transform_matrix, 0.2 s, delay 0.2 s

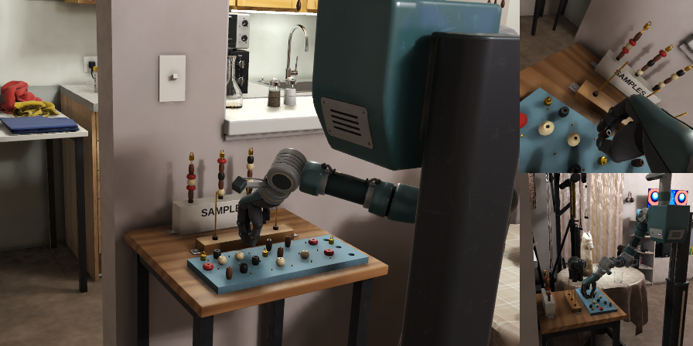R 517 -29 53, 5 0 -100, 100 0 5, 6, tips 15 35 124, 24 56 126, 6 57 125, -10 40 61, -22 40 55. Base. Camera -636 639 574, 83 -49 -26, -50 -86 5
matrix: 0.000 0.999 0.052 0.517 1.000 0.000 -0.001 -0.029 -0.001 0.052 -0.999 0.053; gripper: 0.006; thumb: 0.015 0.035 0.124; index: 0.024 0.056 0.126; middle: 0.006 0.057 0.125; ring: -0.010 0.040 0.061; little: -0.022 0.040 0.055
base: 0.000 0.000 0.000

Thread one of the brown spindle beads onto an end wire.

matrix: -0.009 0.999 0.053 0.551 1.000 0.010 -0.007 -0.008 -0.008 0.053 -0.999 0.131; gripper: 0.000; thumb: 0.016 0.039 0.123; index: 0.023 0.053 0.125; middle: 0.006 0.055 0.124; ring: -0.010 0.041 0.061; little: -0.021 0.040 0.055
